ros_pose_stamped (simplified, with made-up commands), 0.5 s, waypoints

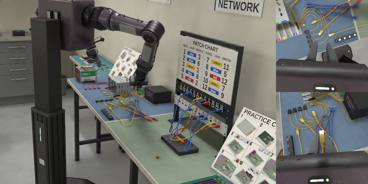R 393 -227 179, 44 55 -71, 78 -63 0, 13. L 351 48 286, 28 -32 -90, -77 -64 -1, 23. Base. Camera -1177 -1419 805, 76 57 -31, 61 -79 4
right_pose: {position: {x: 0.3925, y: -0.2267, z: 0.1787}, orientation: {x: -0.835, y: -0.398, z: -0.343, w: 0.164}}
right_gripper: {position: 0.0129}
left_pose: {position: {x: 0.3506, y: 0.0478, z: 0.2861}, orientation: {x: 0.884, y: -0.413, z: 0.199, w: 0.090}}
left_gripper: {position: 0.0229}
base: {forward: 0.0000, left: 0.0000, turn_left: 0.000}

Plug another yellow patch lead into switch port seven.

right_pose: {position: {x: 0.2987, y: -0.3925, z: 0.2393}, orientation: {x: -0.912, y: -0.145, z: -0.378, w: 0.064}}
right_gripper: {position: 0.0000}
left_pose: {position: {x: 0.3501, y: 0.0476, z: 0.2864}, orientation: {x: 0.884, y: -0.413, z: 0.200, w: 0.089}}
base: {forward: -0.0001, left: 0.0001, turn_left: 0.000}
